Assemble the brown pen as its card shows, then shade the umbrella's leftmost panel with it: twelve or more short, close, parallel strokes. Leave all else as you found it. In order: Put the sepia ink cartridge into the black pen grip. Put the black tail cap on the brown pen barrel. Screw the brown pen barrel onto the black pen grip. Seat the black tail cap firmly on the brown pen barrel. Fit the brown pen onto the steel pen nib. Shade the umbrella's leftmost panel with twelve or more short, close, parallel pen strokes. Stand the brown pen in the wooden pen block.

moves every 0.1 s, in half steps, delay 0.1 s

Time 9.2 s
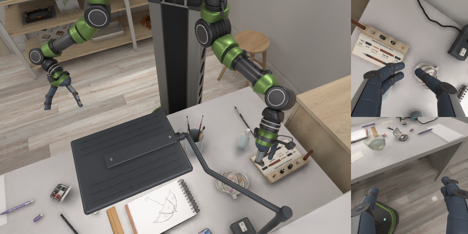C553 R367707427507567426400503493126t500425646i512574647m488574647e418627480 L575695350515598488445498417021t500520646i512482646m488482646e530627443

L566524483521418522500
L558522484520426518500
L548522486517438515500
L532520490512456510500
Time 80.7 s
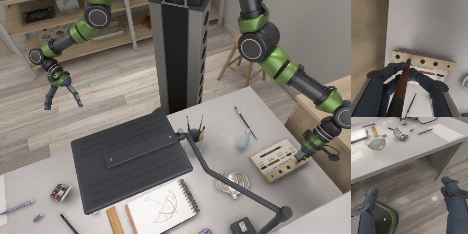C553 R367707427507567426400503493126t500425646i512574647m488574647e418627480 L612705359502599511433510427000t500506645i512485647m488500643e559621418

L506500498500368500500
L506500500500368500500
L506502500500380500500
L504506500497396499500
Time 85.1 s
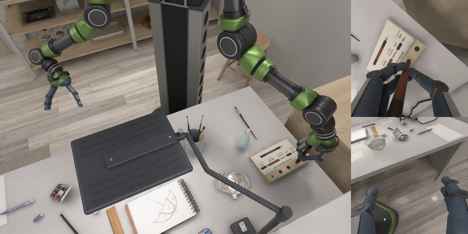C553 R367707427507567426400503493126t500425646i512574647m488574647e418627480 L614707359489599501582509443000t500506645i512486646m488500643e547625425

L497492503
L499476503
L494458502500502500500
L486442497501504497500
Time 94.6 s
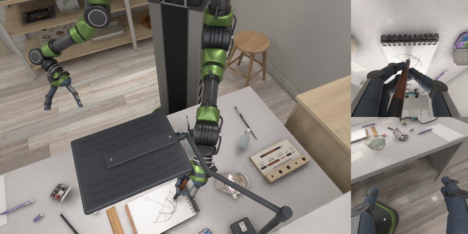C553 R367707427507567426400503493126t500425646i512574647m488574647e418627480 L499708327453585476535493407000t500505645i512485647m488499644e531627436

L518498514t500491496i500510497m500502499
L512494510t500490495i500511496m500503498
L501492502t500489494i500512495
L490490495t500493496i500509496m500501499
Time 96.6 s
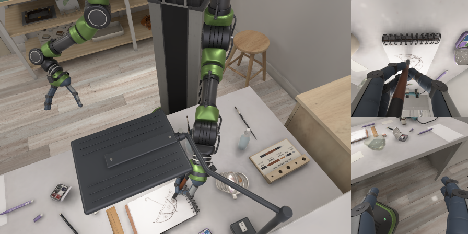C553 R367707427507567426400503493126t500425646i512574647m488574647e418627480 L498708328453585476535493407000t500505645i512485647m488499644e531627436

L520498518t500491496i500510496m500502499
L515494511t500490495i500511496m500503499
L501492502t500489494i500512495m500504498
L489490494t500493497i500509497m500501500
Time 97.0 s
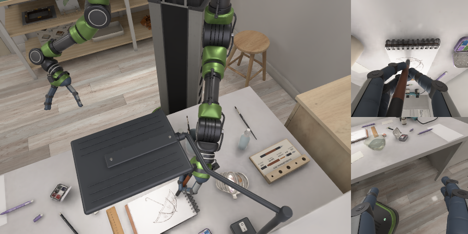C553 R367707427507567426400503493126t500425646i512574647m488574647e418627480 L501708331453585476535493407000t500505645i512485647m488500644e531627439

L487492494
Lt500493497
Lm500501499
hold
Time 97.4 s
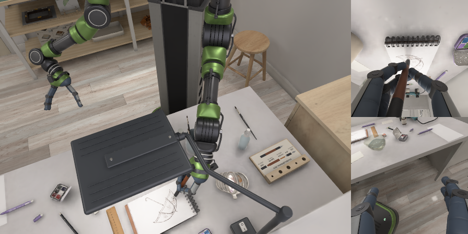C553 R367707427507567426400503493126t500425646i512574647m488574647e418627480 L499707330453585476535493407000t500505645i512485647m488500644e531627438

hold
L493500494
L486504491
L491508493
L504512505
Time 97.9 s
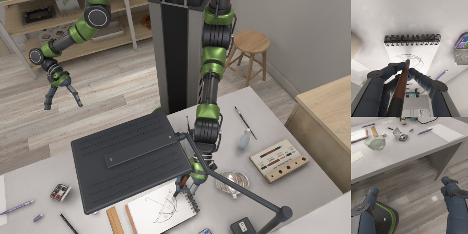C553 R367707427507567426400503493126t500425646i512574647m488574647e418627480 L497707328453585476535493407000t500505645i512485647m488499644e531627436

L517508515
L525504520
L522498519t500491495i500510496m500502499
L516494513t500490495i500511496m500503499
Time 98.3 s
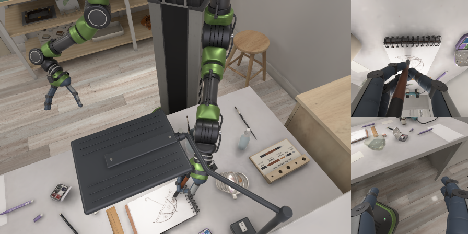C553 R367707427507567426400503493126t500425646i512574647m488574647e418627480 L500708330453585476535493407000t500505645i512485647m488500644e531627439

L501492502t500489494i500512495m500504498
L486490492t500493497i500509497m500501500
L477494485
L475500486
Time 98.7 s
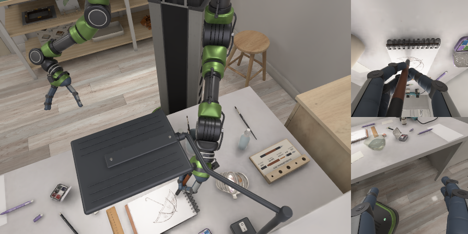C553 R367707427507567426400503493126t500425646i512574647m488574647e418627480 L499707330453585476535493407000t500505645i512485647m488500644e531627438

L487506494m500501499
L501510504
L518508514
L527504520
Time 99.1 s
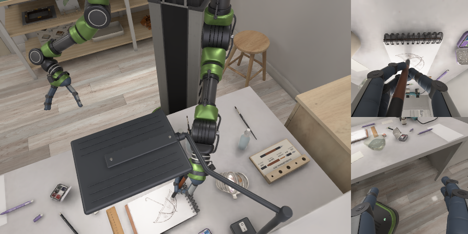C553 R367707427507567426400503493126t500425646i512574647m488574647e418627480 L497708329453585476535493407000t500505645i512485647m488499644e531627437

L525498520t500491496i500510496m500502499
L516494513t500490495i500511496m500503499
L501492502t500489494i500513495m500504498
L486490491t500493497i500509497m500501500
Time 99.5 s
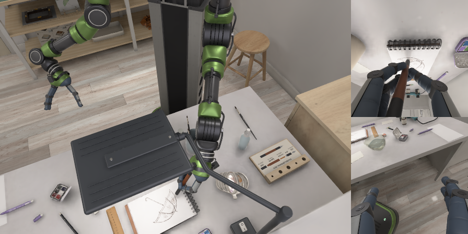C553 R367707427507567426400503493126t500425646i512574647m488574647e418627480 L501708332453585476535493407000t500504645i512485647m488500644e532627440

L475494486
L475500484
L486506492
L503508503
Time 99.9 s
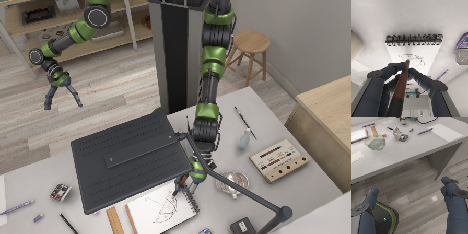C553 R367707427507567426400503493126t500425646i512574647m488574647e418627480 L496708329453585476535493407000t500505645i512485647m488499644e531627437

L519508516
L526504522
L525498520t500491496i500511496m500502499
L517494515t500490495m500503499
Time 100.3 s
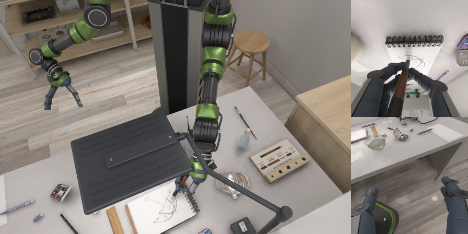C553 R367707427507567426400503493126t500425646i512574647m488574647e418627480 L499708332453585476535493407000t500505645i512485647m488499644e532627440

L501492502t500489494i500513495m500504498
L484490491t500493496i500510496m500501499
L474494482
L472500483
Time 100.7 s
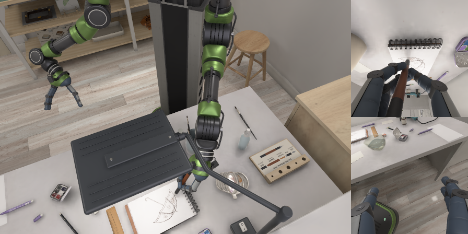C553 R367707427507567426400503493126t500425646i512574647m488574647e418627480 L499707331453585476535493407000t500504645i512485647m488500644e531627439

L486508492
L503510503
L519508516
L528504523
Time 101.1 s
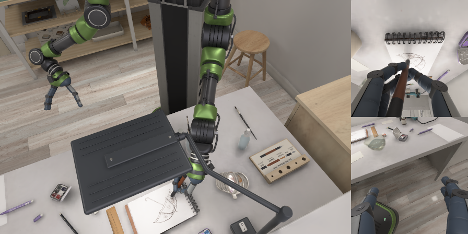C553 R367707427507567426400503493126t500425646i512574647m488574647e418627480 L497708330453585476535493407000t500505644i512486647m488500644e531627438

L526498522t500491496m500502499
L518494514t500490495i500511496m500503499
L501492502t500489494i500512495m500504498
L486490491t500493497i500509497m500501500
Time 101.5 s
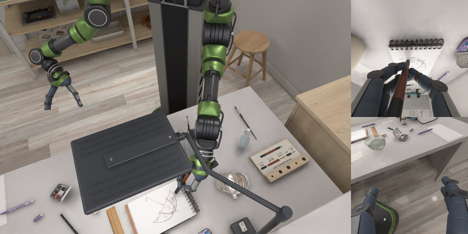C553 R367707427507567426400503493126t500425646i512574647m488574647e418627480 L500708333453585476535493407000t500504644i512486647m488500644e532627441

L474494482
L472500483
L484506493
L501508504
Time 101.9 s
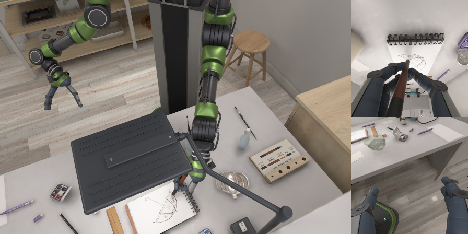C553 R367707427507567426400503493126t500425646i512574647m488574647e418627480 L496708330453585476535493407000t500505645i512485647m488499644e531627438

L519508516
L528504522
L528498522t500492496i500510496
L518494514t500491496i500511496m500502499
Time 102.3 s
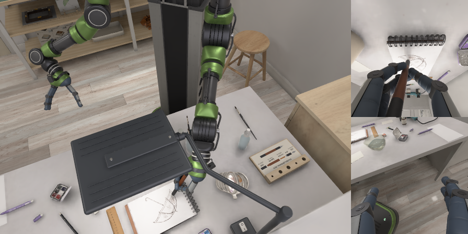C553 R367707427507567426400503493126t500425646i512574647m488574647e418627480 L498708332453585476535493407000t500505645i512486647m488500644e532627440

L501492502t500490494i500512495m500503498
L486490491t500493497i500509497m500501500
L484492491
Lt500493497m500501500
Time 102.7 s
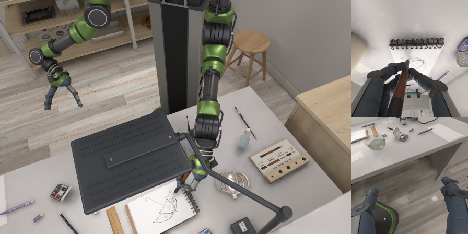C553 R367707427507567426400503493126t500425646i512574647m488574647e418627480 L498707332453585476535493407000t500505645i512485647m488499645e532627440

hold
hold
L503498501
hold
L496500495
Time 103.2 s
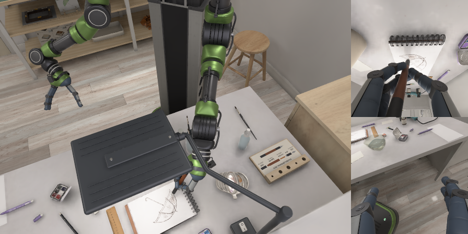C553 R367707427507567426400503493126t500425646i512574647m488574647e418627480 L497707332453585476535493407000t500505645i512485647m488499645e532627440

L485502489
L484506491
L496510500
L511508511
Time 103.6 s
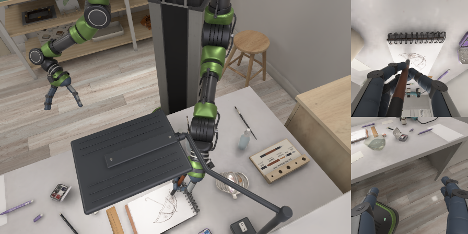C553 R367707427507567426400503493126t500425646i512574647m488574647e418627480 L495708331453585476535493407000t500505645i512485647m488499645e531627438

L524504519
L528502522t500492496i500510496m500502499
L522496519t500490495i500511496m500503498
L510492509t500489495i500512496m500504498
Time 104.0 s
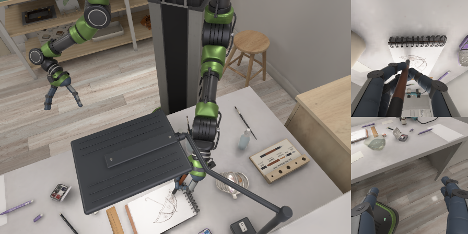C553 R367707427507567426400503493126t500425646i512574647m488574647e418627480 L498708333453585476535493407000t500505645i512486647m488500645e532627441

L492490497t500491496i500511496m500503499
L478492487t500493497i500510497m500501500
L471498481
L478504487
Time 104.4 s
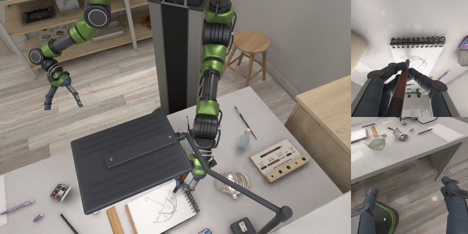C553 R367707427507567426400503493126t500425646i512574647m488574647e418627480 L496707332453585476535493407000t500504645i512485648m488500645e532627439

L495508498i500510496
L512508510
L524504519
L528502522t500492496i500510496m500502499
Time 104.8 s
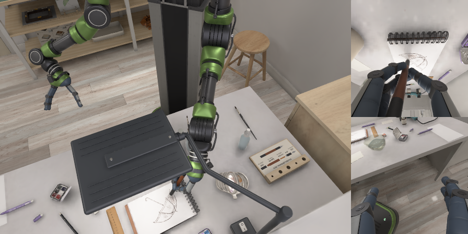C553 R367707427507567426400503493126t500425646i512574647m488574647e418627480 L496708332453585476535493407000t500504645i512486647m488500645e532627439

L522496519t500491495i500511496m500503498
L510492509t500489495i500512496m500504498
L492490497t500491495i500511496m500503498
L478492487t500493496i500510496m500501499
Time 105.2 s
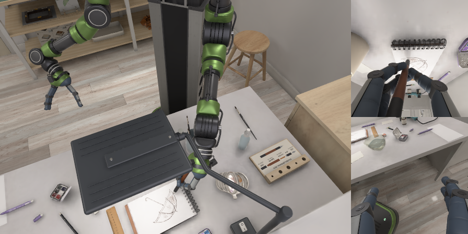C553 R367707427507567426400503493126t500425646i512574647m488574647e418627480 L499708334453585476535493407000t500504645i512486647m488500644e532627442

L471498481
L480504486t500493497
L495508498
L512510510
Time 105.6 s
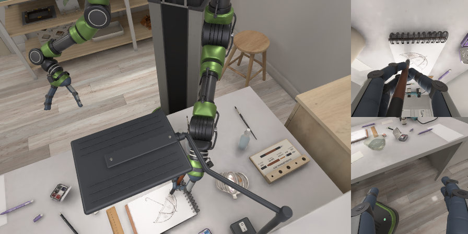C553 R367707427507567426400503493126t500425646i512574647m488574647e418627480 L495708331453585476535493407000t500505645i512486647m488500644e531627439

L524504519
L528500522t500492496
L522496519t500490495i500511496m500503499
L510492509t500489495i500512496
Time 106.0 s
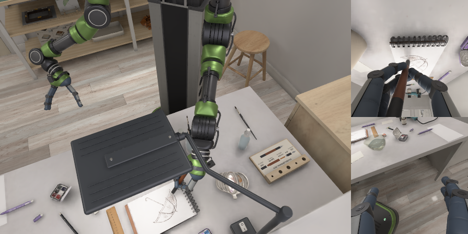C553 R367707427507567426400503493126t500425646i512574647m488574647e418627480 L498708334453585476535493407000t500505645i512486647m488500644e532627442

L493490498t500492497i500509497m500501500
L481492490
L475498486
L483504489
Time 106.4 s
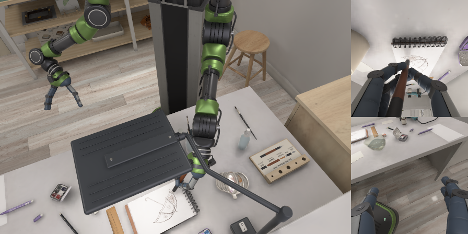C553 R367707427507567426400503493126t500425646i512574647m488574647e418627480 L496707333453585476535493407000t500504645i512485647m488499645e532627441

L497508499
L512508510
L522506519
L525502520t500492496i500510496m500502499
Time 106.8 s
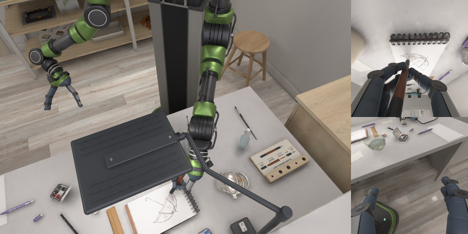C553 R367707427507567426400503493126t500425646i512574647m488574647e418627480 L496708333453585476535493407000t500504645i512486647m488499645e532627441

L520496518t500491495i500511496m500503499
L510492509t500490494i500512495m500504498
L495490498t500491495m500503498
L486492491t500493496i500510496m500501499
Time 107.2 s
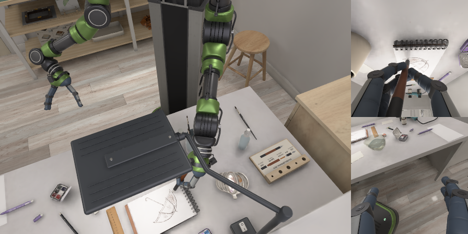C553 R367707427507567426400503493126t500425646i512574647m488574647e418627480 L498708335453585476535493407000t500504644i512486647m488500644e532627443

L481498490t500493497
L487504494
L498508501
L509508507
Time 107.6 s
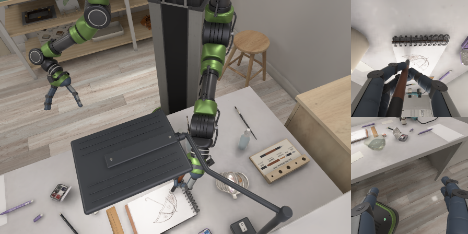C553 R367707427507567426400503493126t500425646i512574647m488574647e418627480 L496708334453585476535493407000t500504645i512486647m488500644e532627441

L516506513
L517502515
L513496512t500491496i500510496m500502499
L507488506t500490495i500511496m500503499
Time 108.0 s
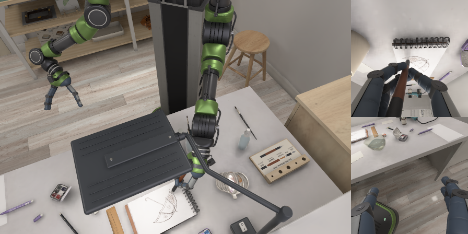C553 R367707427507567426400503493126t500425646i512574647m488574647e418627480 L498708335453585476535493407000t500504645i512486647m488500644e532627443

L495480498t500491496m500502499
L488478496t500493497i500510497m500501500
L490484497
hold
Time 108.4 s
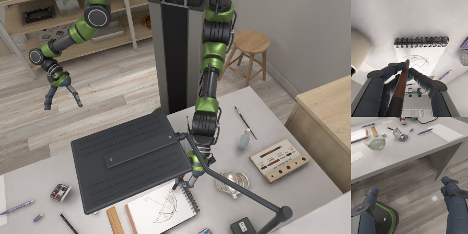C553 R367707427507567426400503493126t500425646i512574647m488574647e418627480 L497706335453585476535493407000t500504645i512485647m488499644e532627444

hold
hold
L503478501
L509460501499500498500
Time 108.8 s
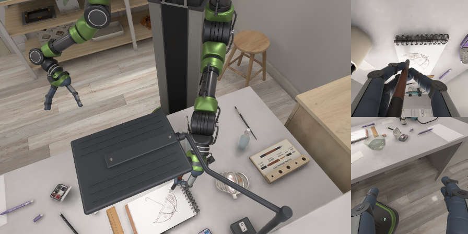C553 R367707427507567426400503493126t500425646i512574647m488574647e418627480 L497704335453585476535493407000t500504645i512485648m488499645e532627444

L536450505498500490500
L568454510498498479500
L599468518499496470500
L619482519500494466500
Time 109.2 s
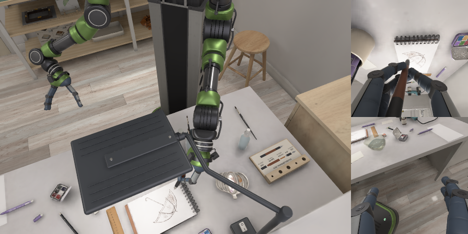C553 R367707427507567426400503493126t500425646i512574647m488574647e418627480 L506697336462589475535489407000t500504645i512485648m488499645e533627449

L629494523500492466500t500491496i500511496m500503499
L632498524500490468500t500490495i500512495m500504498
L631498529503486469500t500489494i500513495
L632496531504482473500
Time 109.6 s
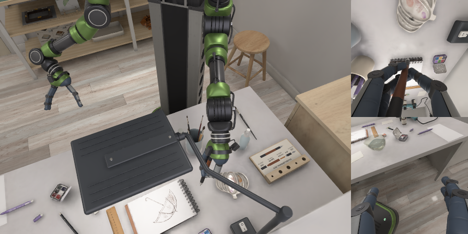C553 R367707427507567426400503493126t500425646i512574647m488574647e418627480 L526696340479594474537483408000t500504645i512486647m488500644e531626454

L631496533505478479500t500489494m500505498
L632494531504474483500
L632494531506470489500
L634494530508466493500
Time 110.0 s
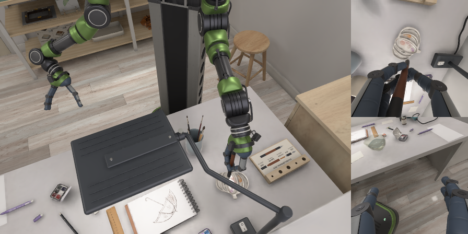C553 R367707427507567426400503493126t500425646i512574647m488574647e418627480 L549696345494597475546481413000t500504644i512486647m488500645e528626456

L635496527509462496500
L636498525511462500500
L636498520513462501500
L636498520517464504500
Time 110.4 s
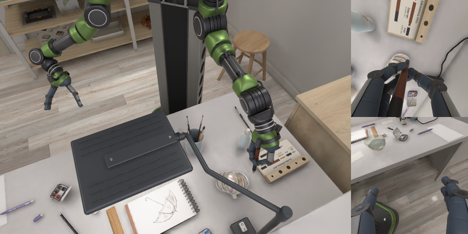C553 R367707427507567426400503493126t500425646i512574647m488574647e418627480 L574695350500598481566486426000t500504644i512486647m488500645e527627450

L637498522518466508500
L638498524519468510500
L635500527520472512500
L627502528520474512500
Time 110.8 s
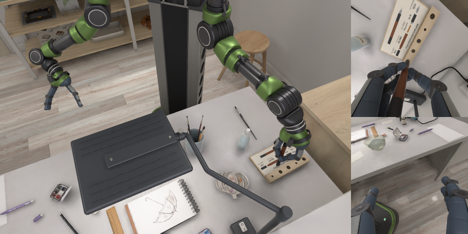C553 R367707427507567426400503493126t500425646i512574647m488574647e418627480 L595695353497599490578496437000t500504644i512486647m488500645e534627437

L610512529518480512500
L585522525514484509500
L552528519
L525526510505496502500
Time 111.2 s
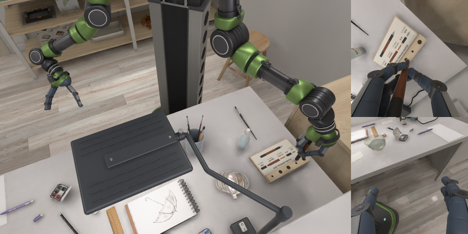C553 R367707427507567426400503493126t500425646i512574647m488574647e418627480 L613698358491600499584508447000t500504644i512486647m488500645e544626428

L508520503
L501512502
L499506503
hold
